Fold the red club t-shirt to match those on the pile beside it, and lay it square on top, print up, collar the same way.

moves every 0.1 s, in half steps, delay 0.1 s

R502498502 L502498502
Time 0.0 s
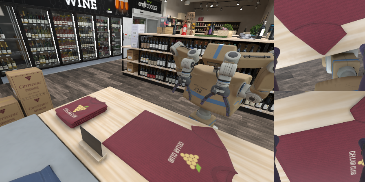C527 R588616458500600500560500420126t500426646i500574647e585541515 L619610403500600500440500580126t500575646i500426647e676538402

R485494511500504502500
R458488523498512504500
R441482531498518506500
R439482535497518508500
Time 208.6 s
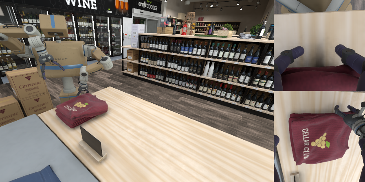C527 R345589483515597518561476576126t500426646i500574647e279518476 L373663525473594522562500578050t500534646i500467646e439574518

L508494495
L506492495
L504490494
L504490496
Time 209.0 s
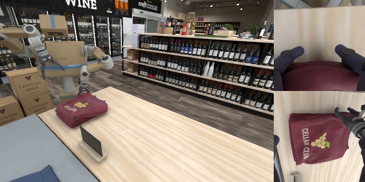C527 R345589483515597518561476576126t500426646i500574647e279518476 L375662524473594521562500578050t500534646i500467646e440573519

L504490496
L504490496
L504490496
L504490496
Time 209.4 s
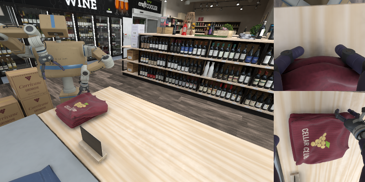C527 R345589483515597518561476576126t500426646i500574647e279518476 L376661523473594521562500578050t500534646i500467646e441572519

L504490496
L504490496
L504488498
L504488498
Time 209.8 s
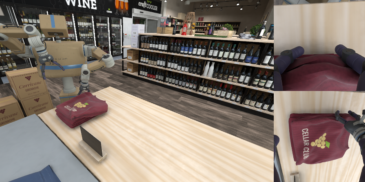C527 R345589483515597518561476576126t500426646i500574647e279518476 L377659521473594521562500578050t500534646i500467646e442570520

L504490496
L504490496
L502492498
hold
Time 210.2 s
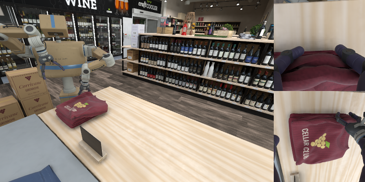C527 R345589483515597518561476576126t500426646i500574647e279518476 L379657521473594521562500578050t500534646i500467646e443568520

hold
L492498505
L487498511
L485500513
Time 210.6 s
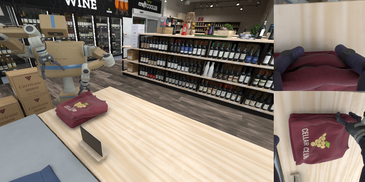C527 R345589483515597518561476576126t500426646i500574647e279518476 L378657521473594522562500578050t500534646i500467646e443568520

L485500513
L485500513
L485496511500502500500
L489484507500506500500
